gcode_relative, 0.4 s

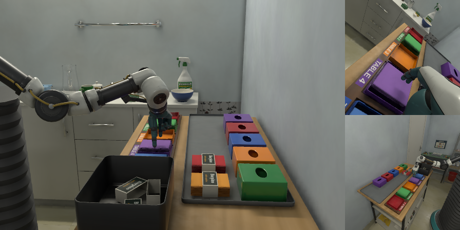R 584 -252 81, 0 -1 -100, 49 87 -1, 92, tips 15 -7 124, 24 99 125, 6 100 126, -10 40 66, -22 39 59. Base. Camera 172 -1279 486, 41 87 -28, 91 -42 -1

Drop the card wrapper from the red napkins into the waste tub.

G91 G1 X-0.5 Y-0.5 Z-0.3 A-0.1 B-0.1 C0.0 S91.8
M100 (base) 39.9 -64.0 0.1
